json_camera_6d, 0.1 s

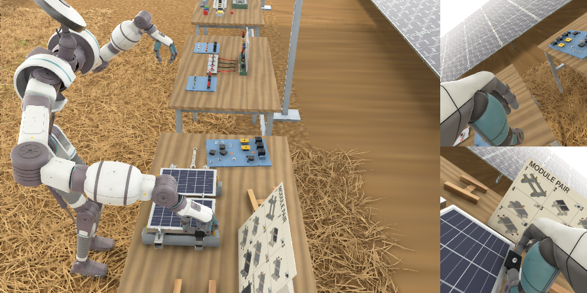R -74 321 1526, -2 82 57, 100 3 -1, 17, tips 24 32 133, 26 83 135, 8 56 79. L -319 -509 2404, -2 82 57, -100 -3 2, 40, tips 21 -28 153, 33 -89 155, 9 -88 155. Base. Camera 1232, 2 -83 -56
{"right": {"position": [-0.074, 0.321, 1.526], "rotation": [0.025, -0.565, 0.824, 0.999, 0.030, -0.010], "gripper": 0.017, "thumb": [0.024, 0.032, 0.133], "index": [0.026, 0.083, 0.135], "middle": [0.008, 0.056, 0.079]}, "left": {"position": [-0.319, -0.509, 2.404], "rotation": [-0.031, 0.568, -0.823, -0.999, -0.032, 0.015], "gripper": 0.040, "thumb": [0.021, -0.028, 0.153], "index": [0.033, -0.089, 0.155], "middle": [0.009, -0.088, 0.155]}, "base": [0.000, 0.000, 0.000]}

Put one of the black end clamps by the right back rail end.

{"right": {"position": [-0.074, 0.326, 1.529], "rotation": [0.025, -0.565, 0.825, 1.000, 0.030, -0.009], "gripper": 0.002, "thumb": [0.025, 0.039, 0.131], "index": [0.028, 0.074, 0.132], "middle": [0.009, 0.056, 0.079]}, "left": {"position": [-0.318, -0.509, 2.404], "rotation": [-0.031, 0.568, -0.823, -0.999, -0.033, 0.015], "gripper": 0.040, "thumb": [0.021, -0.028, 0.153], "index": [0.033, -0.089, 0.155], "middle": [0.009, -0.088, 0.155]}, "base": [0.000, 0.000, 0.000]}
